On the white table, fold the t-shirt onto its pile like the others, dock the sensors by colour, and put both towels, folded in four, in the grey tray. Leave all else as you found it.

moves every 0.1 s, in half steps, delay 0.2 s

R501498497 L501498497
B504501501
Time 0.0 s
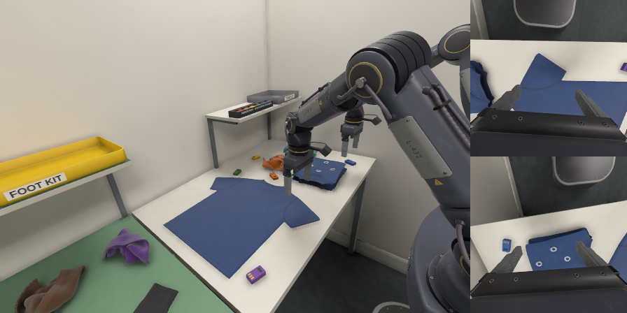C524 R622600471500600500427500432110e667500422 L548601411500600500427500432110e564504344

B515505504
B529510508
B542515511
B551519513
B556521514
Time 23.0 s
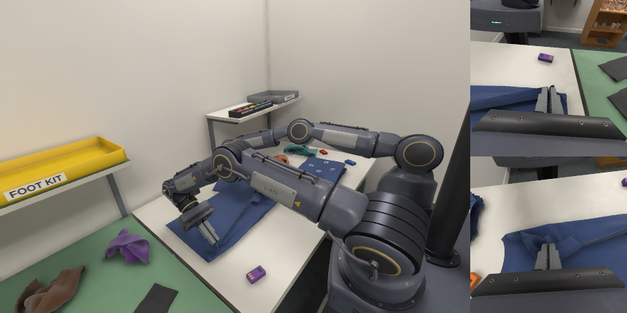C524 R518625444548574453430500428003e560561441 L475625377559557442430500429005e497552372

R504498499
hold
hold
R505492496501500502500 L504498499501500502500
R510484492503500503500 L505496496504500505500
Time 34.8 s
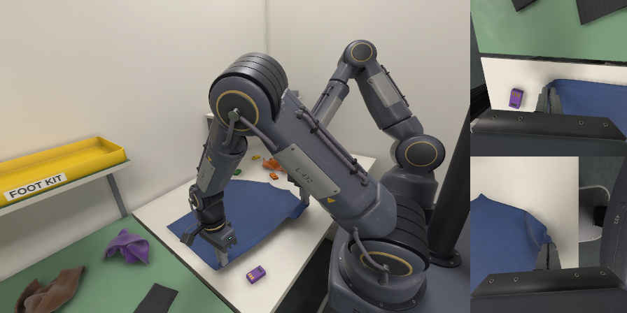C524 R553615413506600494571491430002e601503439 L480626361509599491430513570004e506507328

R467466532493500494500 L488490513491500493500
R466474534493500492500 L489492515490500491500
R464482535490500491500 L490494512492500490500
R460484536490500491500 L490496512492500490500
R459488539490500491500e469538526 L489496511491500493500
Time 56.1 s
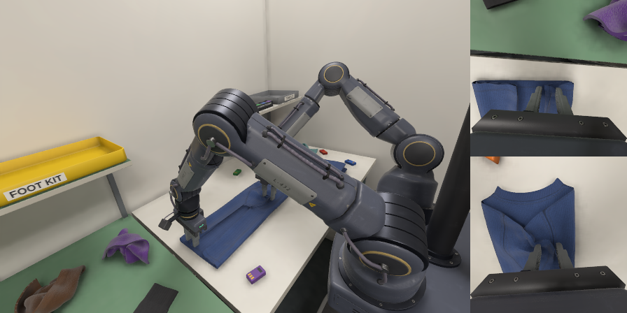C524 R526630438495600505573507432030e586518445 L454632386492599508427489567027e497519339

R550500456493500494500 L549498458490500491500
R540500464 L542498463493500494500
R527498475497500497500 L529496474
R512492487500504500500 L514494486497496497500
R505484492501508502500 L507488495497492499500
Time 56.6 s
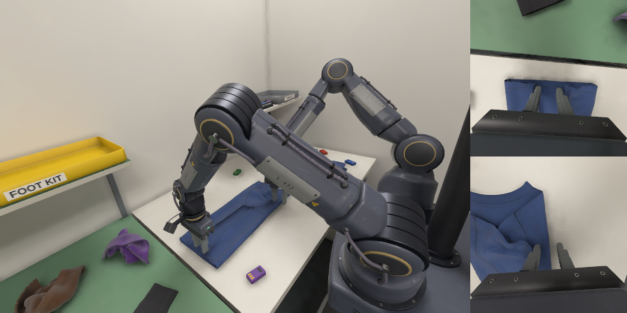C524 R536630429500600500574500433033e588515444 L463632377500600501426499568030e499516336

R502472489503514503500 L504480500500484500500
R501462485504522505500 L507472502500478500503
R496462482505528507500 L505470502500472500503
R489470481503530509500 L503474501500468500500
R482478479502532512500 L500482504500466500500
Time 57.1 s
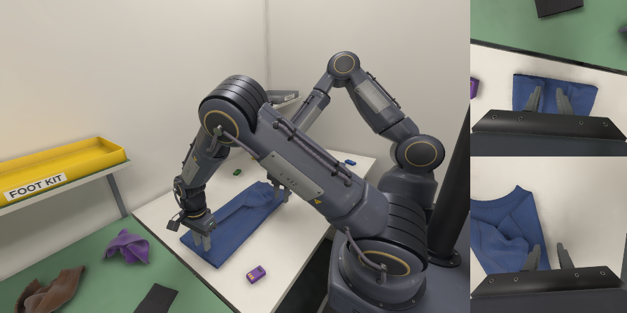C524 R536623426496600503563505422033e591509439 L464627377500600500417500555033e502513336

R478482476502534512503 L496484508500466500500
R476484475502534510500 L495488510500466500500
R473486474502532510500 L492490512500466500500
R470486471500532513500 L489490515500466500500
R469488469502532512500 L487490518501466502500
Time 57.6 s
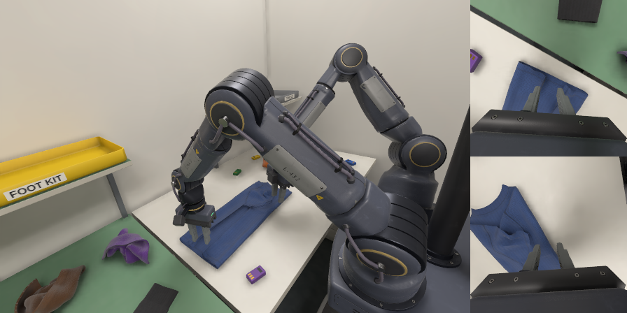C524 R530619420488599507537511408035e590504430 L463623379500600500404500527033e504511338

R467488468502532512500 L487492518501466502500
R465490468502532512500 L485494518500466500500
R465490468502532512500 L484494519500466500500
R464492466502532510500 L486494520500466500503
R464494466500532511500 L487494518500468500500
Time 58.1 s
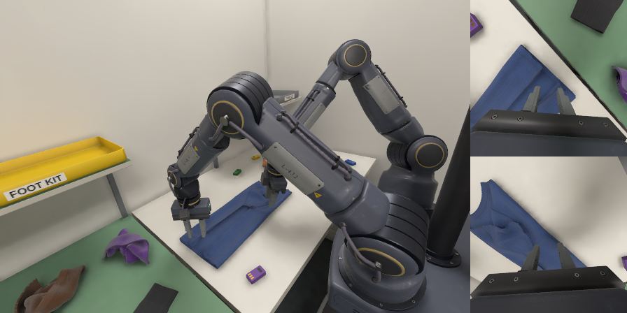C524 R521616411481597514507515401036e585503418 L459621384500600500400500497033e504513343

R467496468500532513500 L487496518500468500500
R467496470500532513500 L489498517500468500500
R465496470500532513500 L490498514500466500500
R465498470499532513500 L492498512501466502500
R465500470497530516500 L494500513501466502500
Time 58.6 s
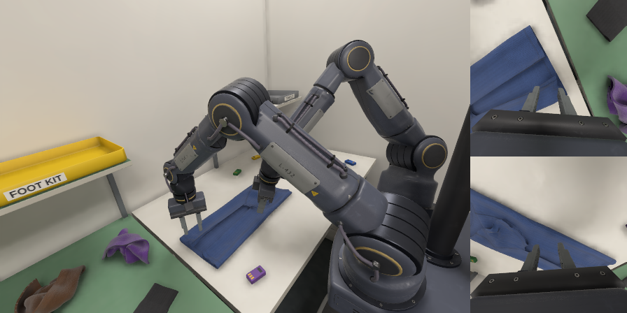C524 R511615403476595520477514404036e579504405 L455621388500600500406500467036e503515348

R464502471497530516500 L496502512500466500500
R463504469497530516500 L493504511500466500500
R462504467497530516500 L493506511500466500500
R463504469497530516500 L495506510500468500500
R464504473497528516500 L497506510500470500500
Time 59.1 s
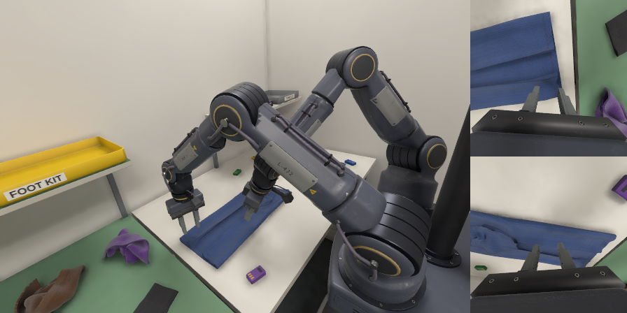C524 R501616395470592525450507414036e574507391 L453622391500600500420500440036e504517352

R470506477499524513500 L498508507498474501500
R479504484499516509500 L498504507500480500500
R488502490498510507500 L500502504500488500500
hold
R501500497
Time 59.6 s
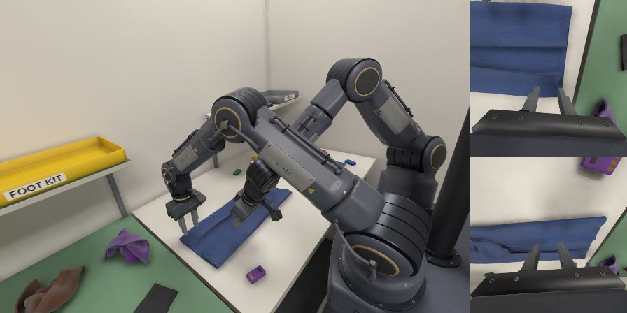C524 R494618390466589530434500424036e571512381 L452624393500600500434500425036e503520355

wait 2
R499502498 L503500501
R495504493499500498500 L503502501
R488510485499500496500 L500506500
R482514479497500497500 L498510501
R477520472496500495500 L498512501
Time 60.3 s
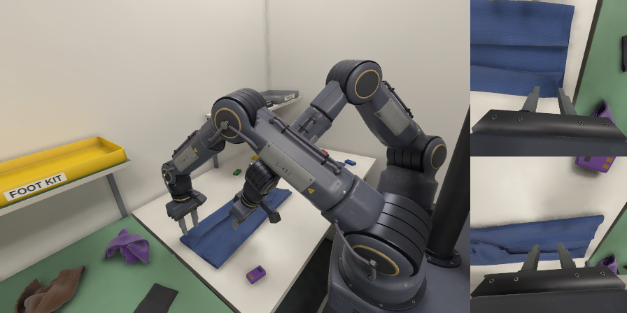C524 R493619388467590529434500425036e569514381 L452625393500600500434500425036e503520356

R473522467494500496500 L498514501
R473524467493500494500 L500516500
R473522467493500494500 L501518502
R470520466496500495500 L503516501
R468520465497500497500 L503514501
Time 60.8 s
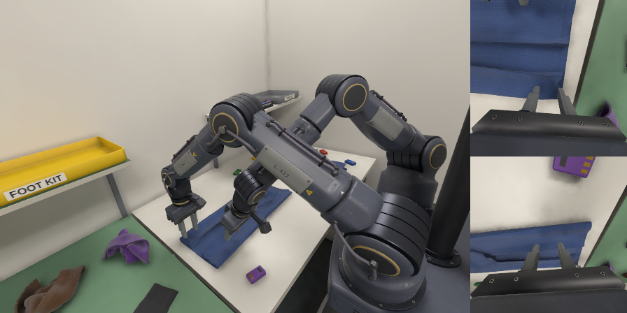C524 R486624381471592525434500425036e562523381 L451629393500600500434500425036e501523357

R467520463 L504516499
R468520467 L502516499
R479522478 L502514499
R492524490 L503512501501500502497
R499520498 L503508501501500502509
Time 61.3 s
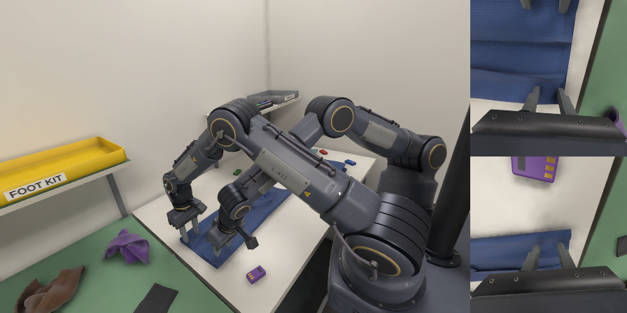C524 R478630372473593524434500425036e556534377 L451634393500600500434500425036e500525358

R502516499500500500490 L503506501500500500490
R503508503500500500490 L504506500
R506506504500500500490 L507506502500500500490
R507506506 L508506504
R509506507 L508506505499500498490
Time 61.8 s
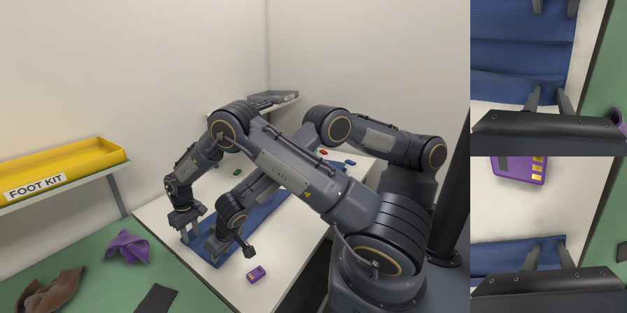C524 R477634371473593524434500425036e556536377 L451634393500600500434500425034e500526358

R509506507500500500490 L508506505499500498490
R509506507499500498490 L508506505499500498490
R509506507499500498493 L510506505500500500490
R509506507501500497492 L510506505500500500493
R509506507502500499496 L510506505
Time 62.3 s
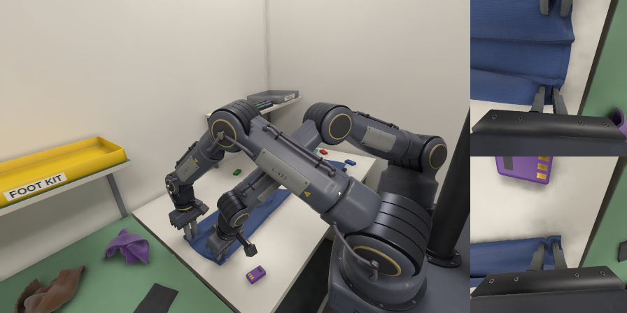C524 R478634373473593523434499425011e556534378 L452634395500600500434500425011e501526359

R509506507 L508506504
R511506507 L510506505
R508506505 L510506505
R508506505
hold
